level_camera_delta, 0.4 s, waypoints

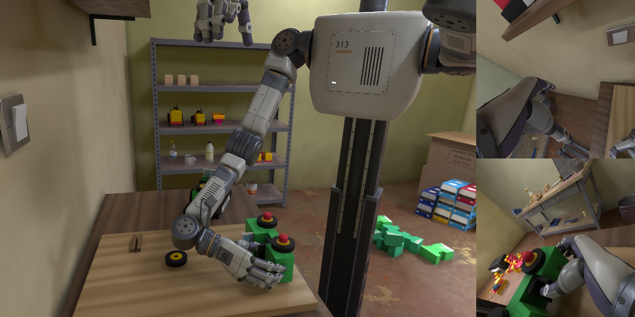R 95 468 676, 85 33 40, 41 6 -91, 82, tips 15 -2 125, 21 95 126, 4 96 125, -13 97 122, -28 96 107. L -17 -35 506, 0 100 0, 55 0 84, 96, tips 15 12 123, 21 -106 124, 4 -106 125, -13 -107 122, -28 -104 102. Base. Camera 1351, 1 30 96, 100 -3 0

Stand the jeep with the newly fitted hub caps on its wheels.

R502501500500500500496t500498500i500495500m500492500r500492500l501493502 L500500499 B500500500
